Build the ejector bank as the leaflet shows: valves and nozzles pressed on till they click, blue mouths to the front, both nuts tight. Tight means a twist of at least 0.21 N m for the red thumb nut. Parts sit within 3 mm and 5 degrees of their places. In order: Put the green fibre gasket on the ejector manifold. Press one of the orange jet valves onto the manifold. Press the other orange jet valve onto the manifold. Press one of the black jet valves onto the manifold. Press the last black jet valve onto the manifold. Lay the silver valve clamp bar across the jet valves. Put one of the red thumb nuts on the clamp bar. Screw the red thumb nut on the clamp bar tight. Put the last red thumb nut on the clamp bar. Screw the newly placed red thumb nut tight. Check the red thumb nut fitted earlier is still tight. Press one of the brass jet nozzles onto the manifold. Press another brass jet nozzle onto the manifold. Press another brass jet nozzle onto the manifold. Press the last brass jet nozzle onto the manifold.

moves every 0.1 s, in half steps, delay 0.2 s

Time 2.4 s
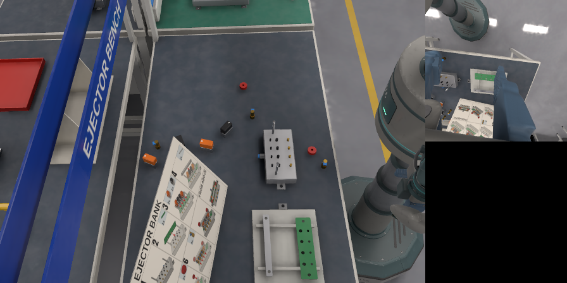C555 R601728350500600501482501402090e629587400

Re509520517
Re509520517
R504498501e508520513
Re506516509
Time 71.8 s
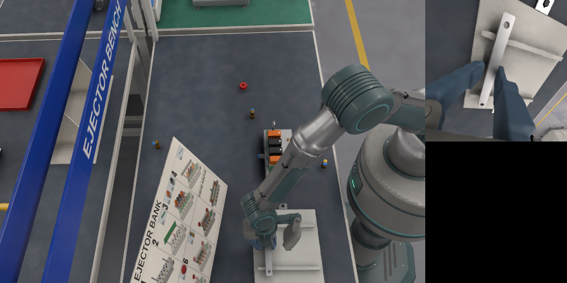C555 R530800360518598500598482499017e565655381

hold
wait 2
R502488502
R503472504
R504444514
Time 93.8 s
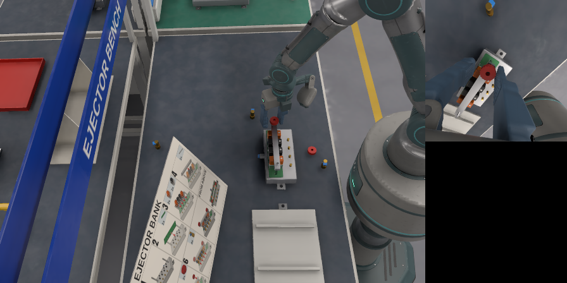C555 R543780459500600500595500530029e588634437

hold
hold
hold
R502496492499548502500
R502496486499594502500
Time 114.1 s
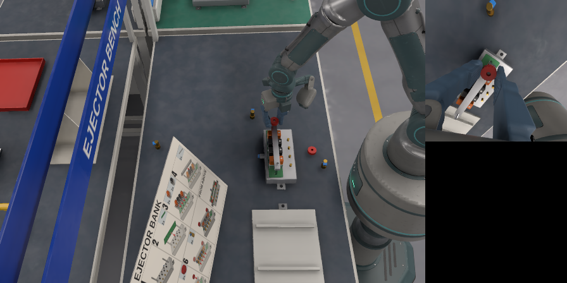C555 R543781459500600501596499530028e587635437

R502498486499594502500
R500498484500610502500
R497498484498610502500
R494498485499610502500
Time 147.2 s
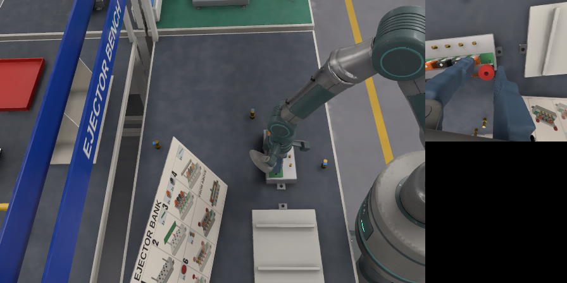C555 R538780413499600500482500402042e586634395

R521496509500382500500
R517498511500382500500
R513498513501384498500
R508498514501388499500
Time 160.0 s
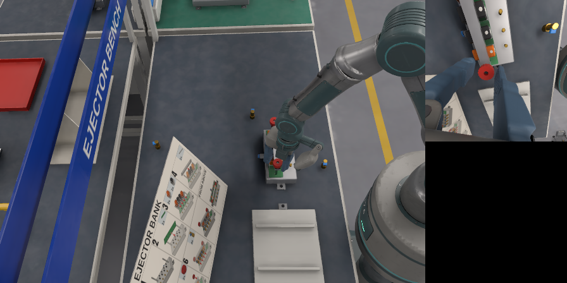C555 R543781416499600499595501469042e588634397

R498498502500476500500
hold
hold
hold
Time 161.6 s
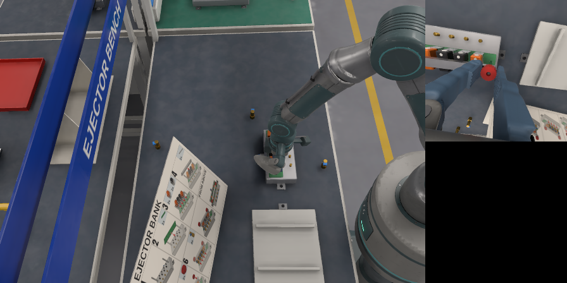C555 R538781414500600500463500407028e585635396

R494496509498614501500
R498496511500614500500
R499496513500616500500
R502496513500616500500
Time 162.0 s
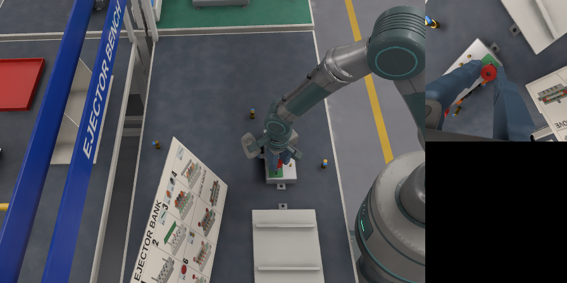C555 R535781416500600499405500468028e584636397

R507496513500616500500
R510496513500616500500
R512496510499614498500
R515496509499614498500
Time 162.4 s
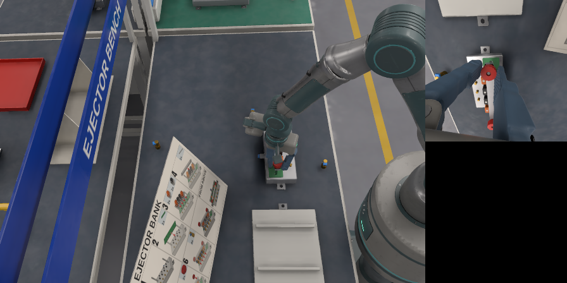C555 R536781419499600499415499552028e584636399

R515496507499612499500
R515496503499586497500
R509496499499552497500
R505496497499524498500
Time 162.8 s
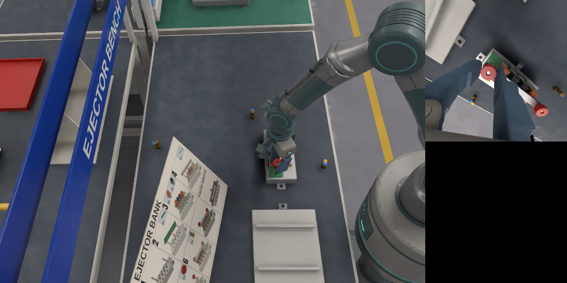C555 R538781421499600500475500597029e585636399

R502496498
R502496498500504500500
hold
hold
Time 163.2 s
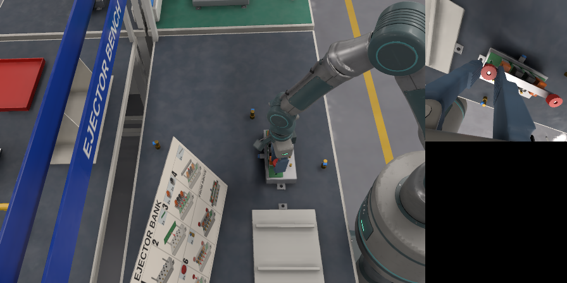C555 R539781421500600500485500599028e585636399

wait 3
R502494498
hold
hold
R504494499500522500500
R506494499500542500500
R506494499498540500500
R506494500498526500500
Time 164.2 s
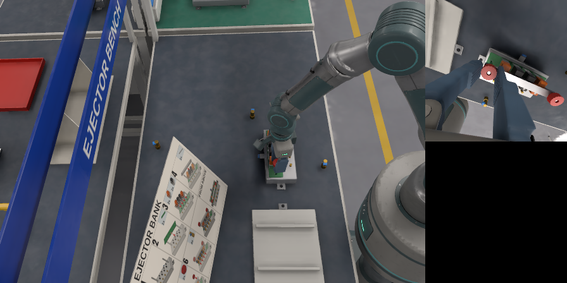C555 R539781421500600500495500600028e586635399

R504494500500514500500
hold
hold
R502494500500502500510
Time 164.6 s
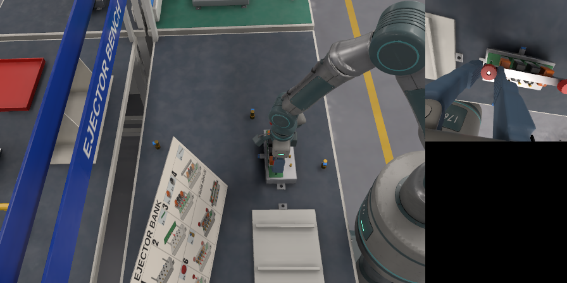C555 R539781421499600500510500599028e586635399

hold
hold
hold
R502498498
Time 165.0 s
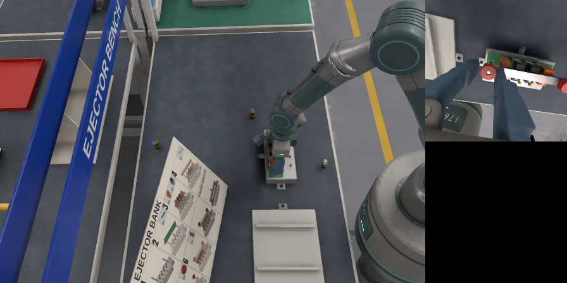C555 R539780421499600500511500599038e586635399

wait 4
R502500498
hold
hold
hold
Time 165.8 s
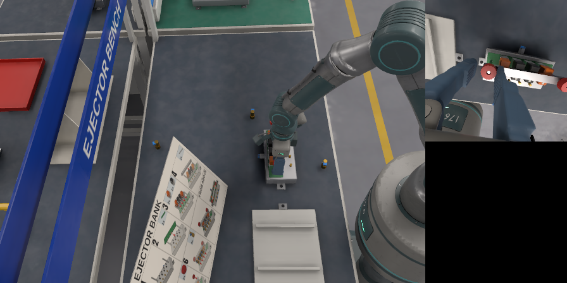C555 R539781421500600500511500599038e586635399

R502486502
R502472504500496500504
R503450508500476500500
R503436512500452500500
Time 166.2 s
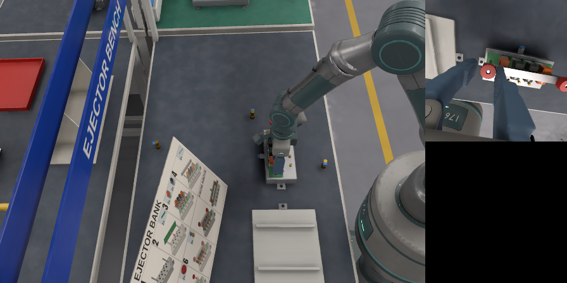C555 R540778422500600500510500599038e588634399

R503448522500424500500
R502474534500402500500
R498494543500392500500
R502504545502390501500
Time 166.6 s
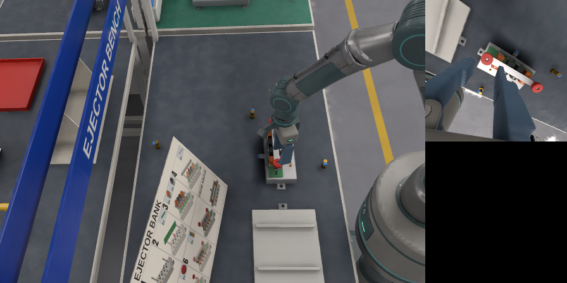C555 R540768427499600500458500591042e594631398

R501504546502390501500
R502504544503390500500
R501506546503390501500
R501506544503390501500
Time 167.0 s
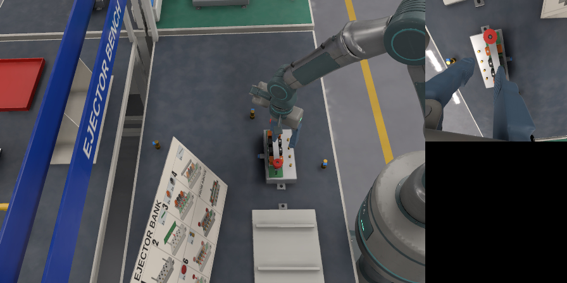C555 R539769437500600499404500529042e592633404

R502506544502390502500
R501506542502390500500
R502506540502390501500
R501504535502390501500
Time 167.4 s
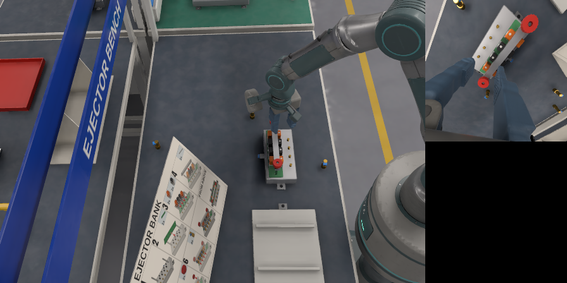C555 R539771447500600500414500449042e591636409

R501504528501396501500
R501504519500408500500
R502502508502438499500
R502502501502470499500
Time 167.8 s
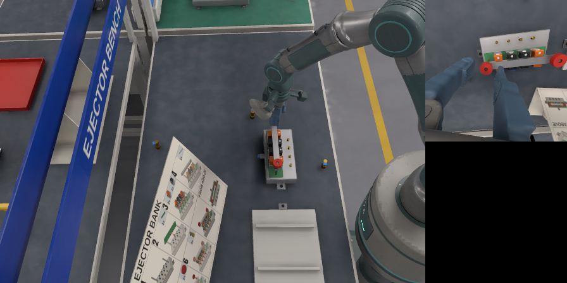C555 R539773454500600499475499403042e590638414

R502500498500490500500
hold
hold
R502498498
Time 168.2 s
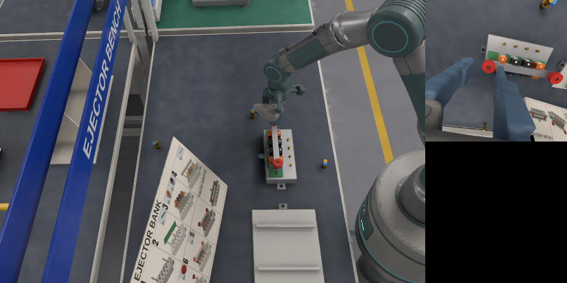C555 R539774454500600499489499401042e589639414

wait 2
R502502498
R502510498502500502500
R502516498
R503520496
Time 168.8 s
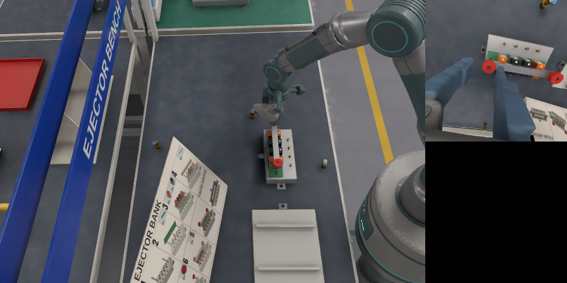C555 R539774454500600500488500401042e589639414

R502520498
R502516500
R502510500
R502506500
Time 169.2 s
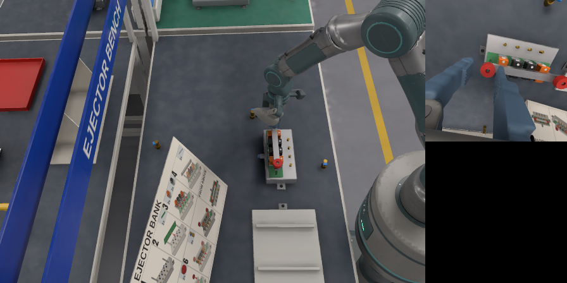C555 R539779454499600500488500401042e587641416

R502502500
hold
hold
R502498498500500500476
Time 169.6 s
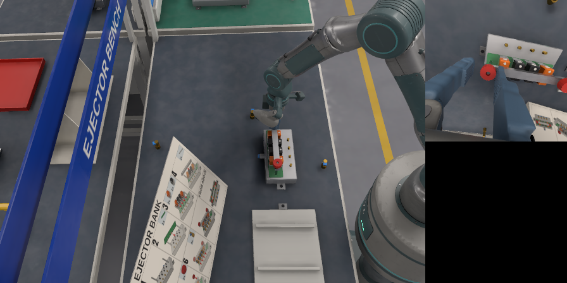C555 R539781455499600500488500401042e586642417

hold
hold
R502496498
hold
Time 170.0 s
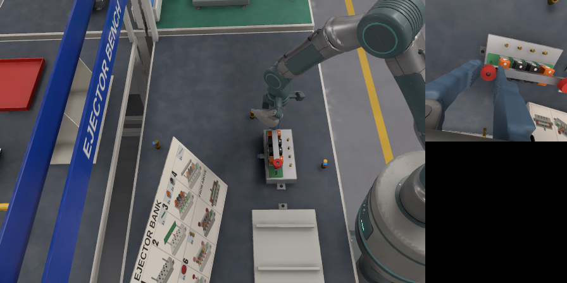C555 R539781455499600500488500401028e586642417

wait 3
R501494496
R499494496502500500500
hold
hold
R496494499502548500500
R490494501500594500500
R489494505500614500500
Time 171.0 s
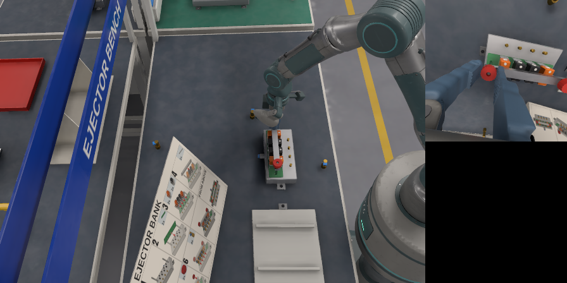C555 R539781455500600500476500403028e586642417

R491496509500616500500
R495496509500616500500
R497496510500616500500
R498496513502616501500
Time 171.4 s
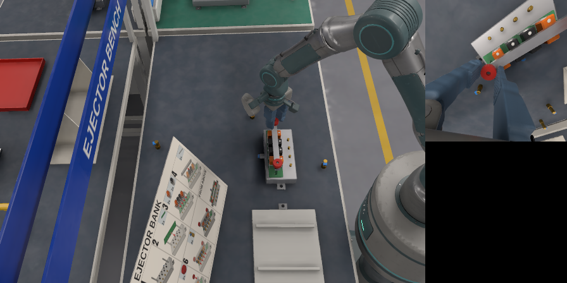C555 R536781456500600500411500454029e585643418

R501496513502614500500
R506496510500616500500
R510498510500616500500
R512498508500616500500
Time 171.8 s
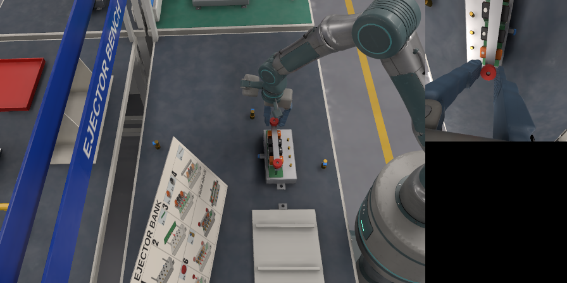C555 R536781459499600500407499537029e585644419

R513498505498616501500
R516498503499614499500
R518498501498610499500
R513498498500584500500
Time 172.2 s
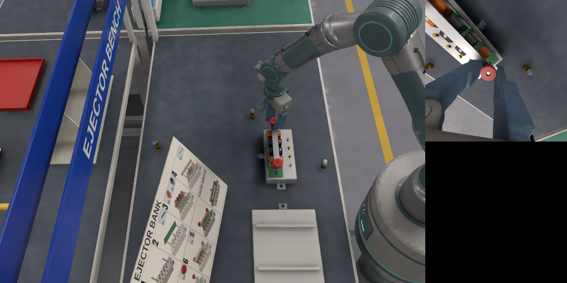C555 R538781462500600500468500595029e586644420

R508496497500552500500
R504496496498526498500
R502498496498510500500
hold
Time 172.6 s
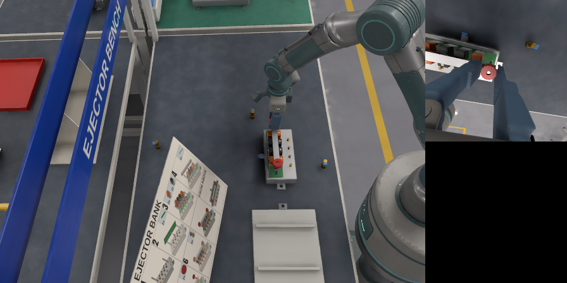C555 R540781462500600501510499600029e587644420

R502498496500502500500
hold
hold
R503498496500524500500
R505498495498542500500
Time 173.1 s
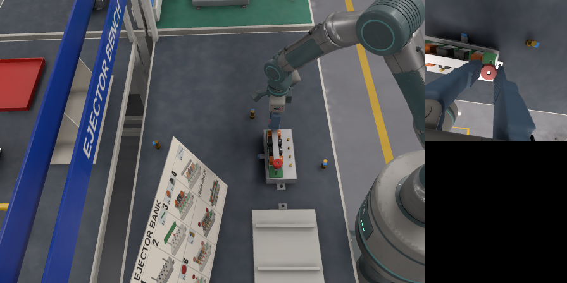C555 R540781462500600501511499599028e587643420

R507498495498538500500
R505496496500524500500
R505496496500514500500
hold
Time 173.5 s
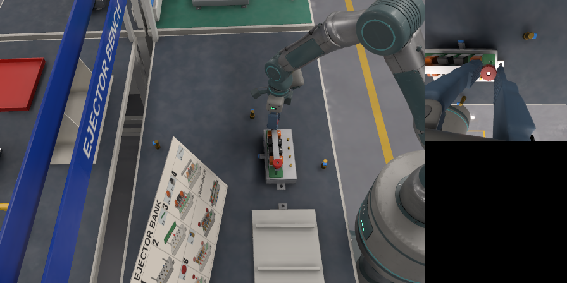C555 R540781462499600501533499594028e587643420

hold
R505496496497502499510
hold
hold
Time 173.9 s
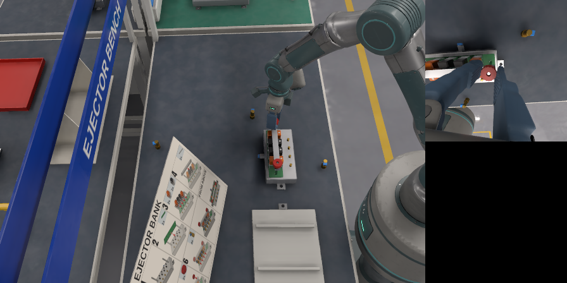C555 R540781462499600501536499593028e587643420

hold
hold
hold
R502486499
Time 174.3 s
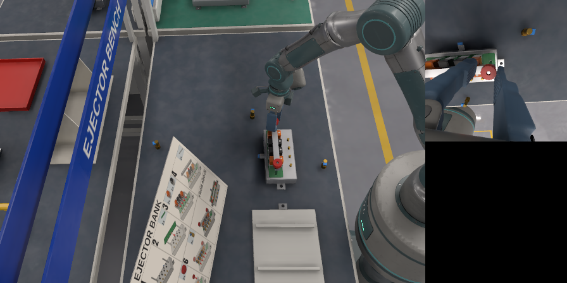C555 R541781462500600500537500593038e587643420

R503472501500496500496
R502450504501478502500
R498440505500454500500
R489452512500428500500
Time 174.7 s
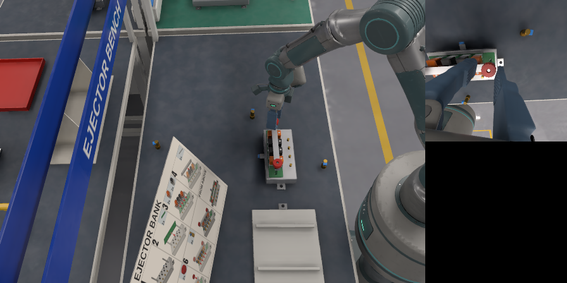C555 R541775462500600500530500595035e590641418

R483476516502406500500
R481492519502398500500
R479496519500396500500
R480496523500396500500
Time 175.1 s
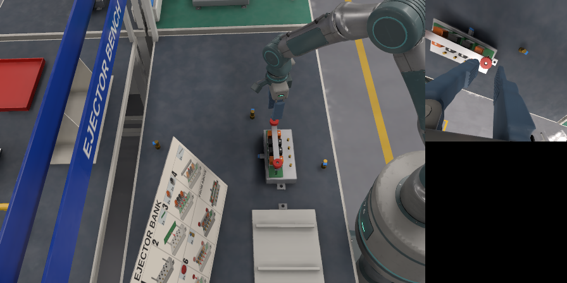C555 R538769465500600500476499597034e591640417

R481496521502396501500
R478496521501396501500
R478496521503398500500
R479498521503398501500
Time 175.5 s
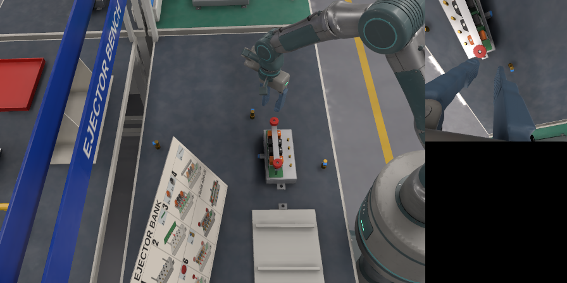C555 R533769471500600500409500542034e587644421

R478498520500396500500
R479498519500396500500
R479500521502396502500
R481518519502396501500
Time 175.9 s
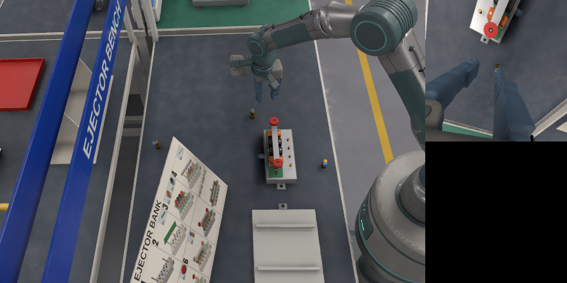C555 R527769476500600500406500466034e584648424

R483538518502398501500
R486560512500402500500
R492572509500414500500
R496568504501442502500
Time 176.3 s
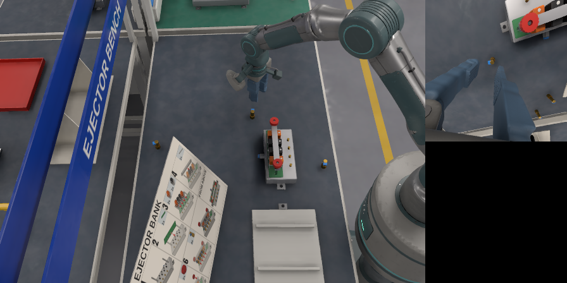C555 R523777480500600500457500410034e580655429

R500552500503472501500
R503530497502490502500
R502512498
R502502498
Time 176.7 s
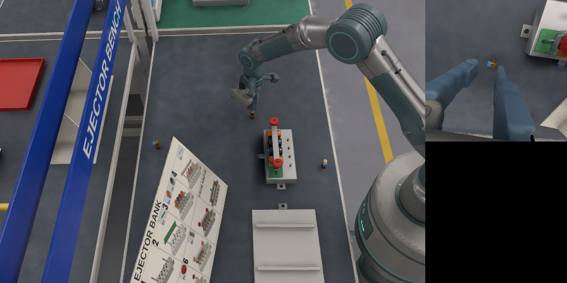C555 R523789481500600500484500401034e576662432

hold
R502498498
hold
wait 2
R501504496500498498500
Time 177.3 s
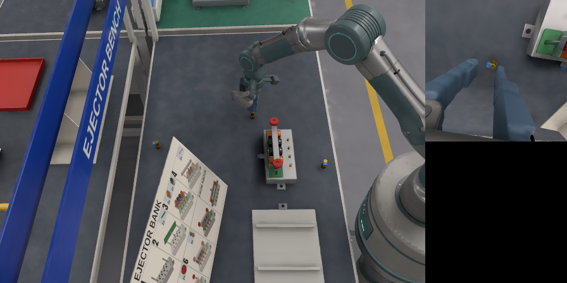C555 R523790481499600500484500401034e576662432

R503514495
R503526495
R502530498
R502530498500498500500
R502526498
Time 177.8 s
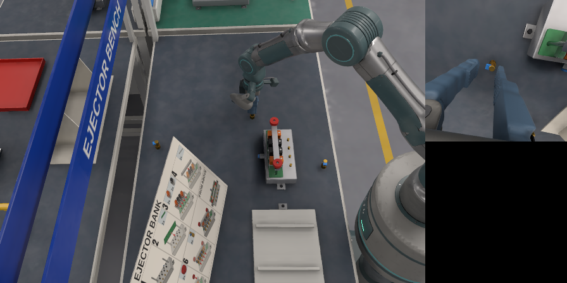C555 R523795481500600500485500401034e574665434

R502518500
R502510502
R502504502
hold
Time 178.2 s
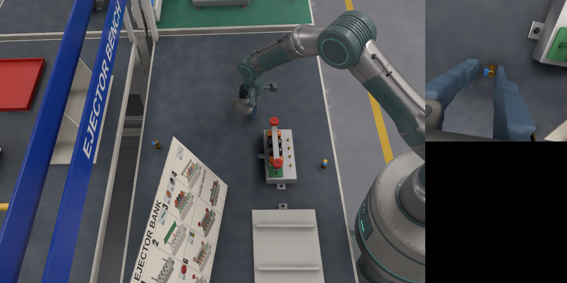C555 R523800481501600500486500401034e572669435

hold
R502496498500500500476
hold
hold
hold
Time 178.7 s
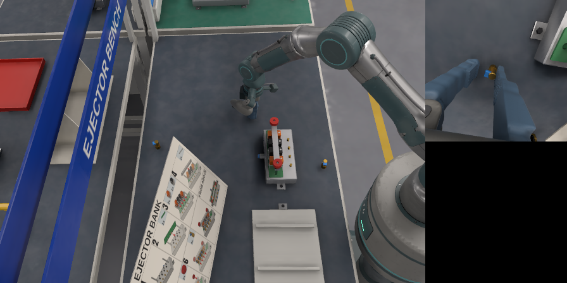C555 R523801481501600500486500401034e572669435

hold
hold
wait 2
R502488498
R504472497500506500500
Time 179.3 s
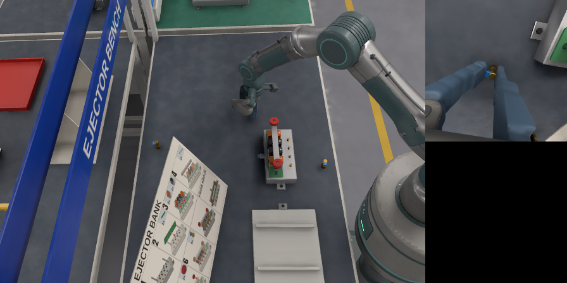C555 R523801481501600500486500401019e572669435

R520444501500526500500
R543420503500548500500
R575408502500576500500
R599412498500600500500
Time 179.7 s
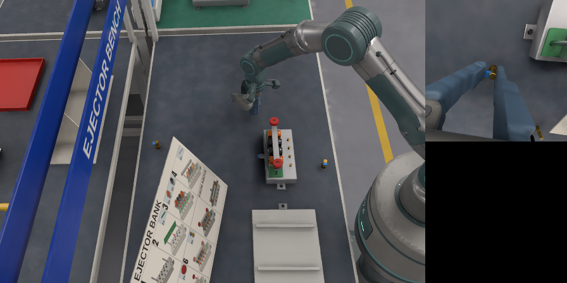C555 R527790482500600500467500406019e578661433

R600436482500610500500
R590464463499610499500
R566486439500602497500
R542496420499586497500
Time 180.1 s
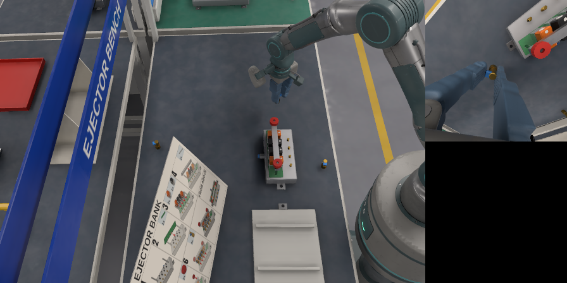C555 R547777479499600500409499458019e592645427

R519500404499554498500
R501502400500524498500
R491514414500508498500
R487528434
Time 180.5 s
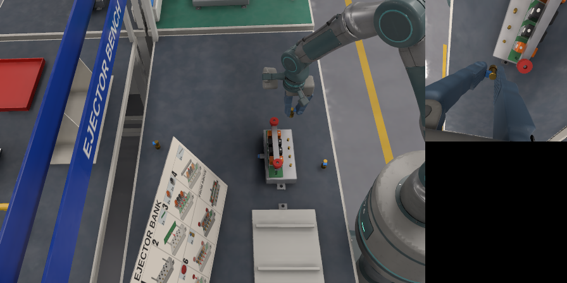C555 R552777460501600501400501500019e595637417

R491542462
R498546484
R502534494
R502516498
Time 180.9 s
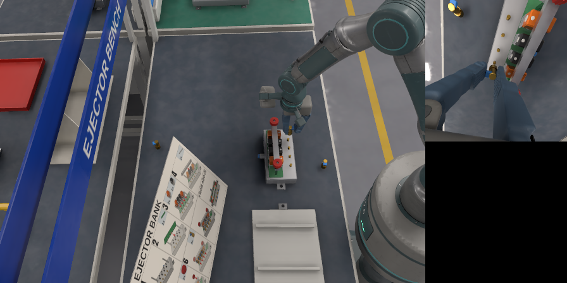C555 R550785450501600500400501501019e589640417

R502504498
hold
hold
hold
